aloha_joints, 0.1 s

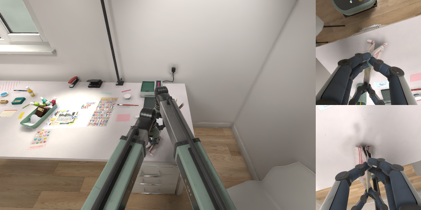R joints -16 90 209 4 -96 125, 626 11 865, -12 3 -99, -32 -95 1, 0, tips 0 -6 145, 12 7 143, -12 5 147. L joints -14 90 34 1 -83 -95, 518 47 866, 11 -4 -99, 33 94 0, 0, tips 0 9 144, 12 -2 145, -12 -3 146. Torso joints 597. Camera 44 3 1574, 74 2 -67, 3 -100 0
[-0.250, 1.575, 0.034, 0.014, -1.454, -1.655, 0.00, 0.000, 0.009, 0.144, 0.012, -0.002, 0.145, -0.012, -0.003, 0.146, -0.279, 1.573, 0.209, 0.064, -1.679, 2.178, 0.00, 0.000, -0.006, 0.145, 0.012, 0.007, 0.143, -0.012, 0.005, 0.147, 0.597]

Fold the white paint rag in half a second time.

[-0.342, 1.634, 0.035, 0.038, -1.494, -1.560, 0.00, 0.000, -0.022, 0.123, 0.012, 0.021, 0.130, -0.012, 0.024, 0.130, -0.213, 1.619, 0.195, 0.036, -1.758, 2.115, 0.00, 0.000, 0.026, 0.123, 0.012, -0.010, 0.134, -0.012, -0.025, 0.130, 0.597]
